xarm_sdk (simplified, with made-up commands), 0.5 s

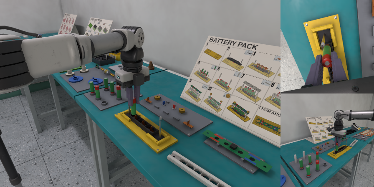R 683 -119 79, 0 -1 -100, 96 29 -1, 17. Base. Camera 506 -689 409, 30 84 -45, 94 -34 -1
arm.set_servo_cartesian([683.1, -119.4, 78.9, -179.7, 0.5, 107.0])
arm.set_gripper_position(133)
base.move(0.0, 0.0, 0.0)

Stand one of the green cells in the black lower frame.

arm.set_servo_cartesian([683.3, -119.6, 67.2, -179.8, 0.5, 107.0])
arm.set_gripper_position(95)
